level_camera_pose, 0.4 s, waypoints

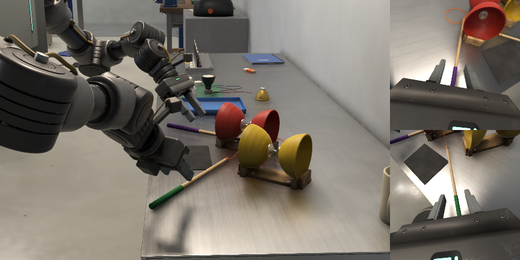R -35 410 984, 39 70 60, 84 0 -55, 45. L 4 410 1388, 61 71 -36, -51 0 -86, 45. Camera 460, 0 31 95, 100 0 0
R491603496539570560584500445045 L501602597561571464449500414045

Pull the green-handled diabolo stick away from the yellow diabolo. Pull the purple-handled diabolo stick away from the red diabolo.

R492607497539570560584500445045 L502607596561570463449500414045
